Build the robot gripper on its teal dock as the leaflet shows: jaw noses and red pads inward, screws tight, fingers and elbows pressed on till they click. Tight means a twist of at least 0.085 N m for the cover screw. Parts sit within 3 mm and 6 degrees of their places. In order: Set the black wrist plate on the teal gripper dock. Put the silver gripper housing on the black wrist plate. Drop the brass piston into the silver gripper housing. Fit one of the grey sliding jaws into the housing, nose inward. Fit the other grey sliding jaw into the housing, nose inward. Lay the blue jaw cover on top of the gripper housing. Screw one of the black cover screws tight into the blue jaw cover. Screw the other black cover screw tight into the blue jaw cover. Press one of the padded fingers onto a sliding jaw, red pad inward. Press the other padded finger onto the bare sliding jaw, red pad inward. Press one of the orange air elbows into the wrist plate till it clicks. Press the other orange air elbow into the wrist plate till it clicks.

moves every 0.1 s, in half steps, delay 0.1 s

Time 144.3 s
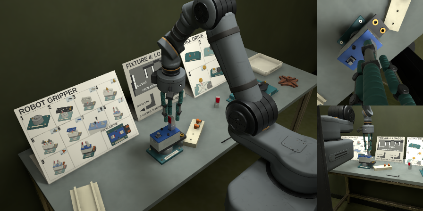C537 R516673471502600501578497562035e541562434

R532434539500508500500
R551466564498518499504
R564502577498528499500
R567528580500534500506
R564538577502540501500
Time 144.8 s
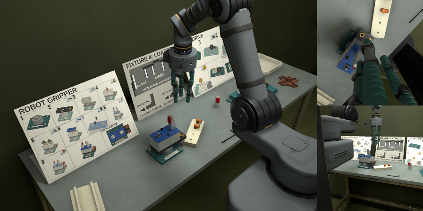C537 R529667488502600501589498546042e550563442

R562540576502544501500
R562542576501546503500
R562542576501548503505
R562542576502548501500
R562542576502548501504
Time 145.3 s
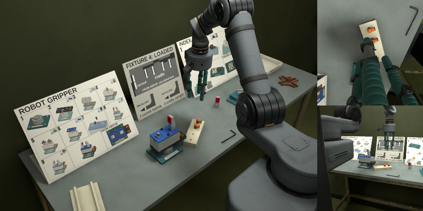C537 R546678508501600499600499503047e558574460

R562542576504548501500
R562542576504548501500
R564542577502546501500
R562540576501540503504
R558540575504534501500
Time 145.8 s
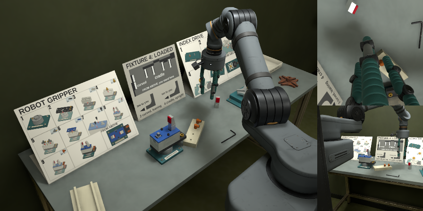C537 R562689527501600499593499463050e567588473

R555538572504530501500
R545532558502522501500
R533522542502514501500
R514510521
R502502507
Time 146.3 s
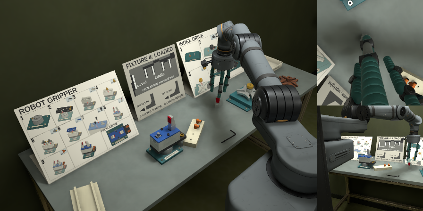C537 R575697542500600499583499444053e578613484

hold
hold
R501502503
R501502503500500500491
R499510502
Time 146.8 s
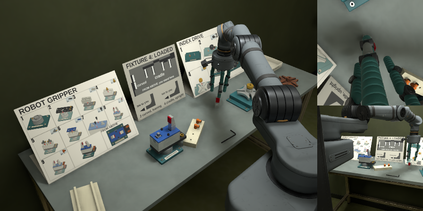C537 R574697543500600500583500444052e579614484

R499528502502500501500
R501546504
R501558503
R501554503
R499542502
